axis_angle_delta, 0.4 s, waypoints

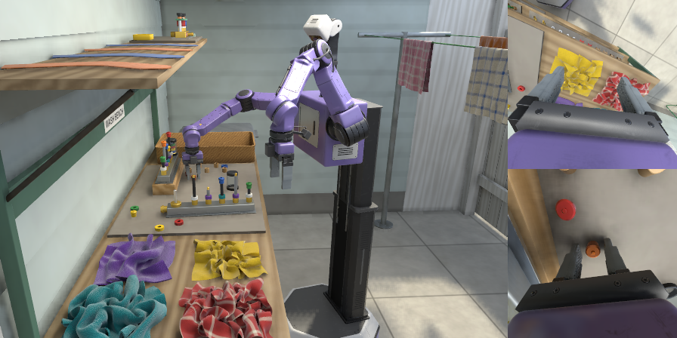R 560 -369 31, 0 0 -100, -100 2 0, 40. L 405 426 291, 0 0 -100, 0 100 0, 94. Base. Camera 823 1552 749, -27 -90 -33, -96 28 0

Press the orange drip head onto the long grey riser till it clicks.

right position: -0.1 -0.1 0.0; gripper: 0.0
left position: 0.0 0.0 0.0
base: 0.0 0.0 0.0
